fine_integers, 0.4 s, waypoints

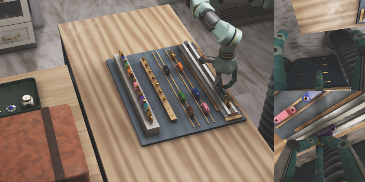R 404 -209 965, 0 0 -100, -99 -14 0, 8, tips 0 -12 146, 10 6 146, -11 6 146. L 519 153 1175, 0 0 -100, 0 -100 0, 142, tips 0 82 147, 71 -41 147, -71 -41 147. Base. Camera 1487 592 2136, -46 -57 -67, -77 64 -2
40397,-20925,96487,-23639,20634,15,849,0,-1202,14561,1031,571,14620,-1138,613,14616,51919,15324,117540,31414,2,-15,14210,0,8201,14657,7109,-4106,14653,-7109,-4105,14653,0,0,0

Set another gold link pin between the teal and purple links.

40386,-20906,96337,-23648,20631,43,1568,0,-1502,14561,1310,703,14621,-1411,749,14617,51965,15312,117514,31411,1,-6,14210,0,8202,14656,7109,-4106,14653,-7109,-4105,14653,9,-16,6
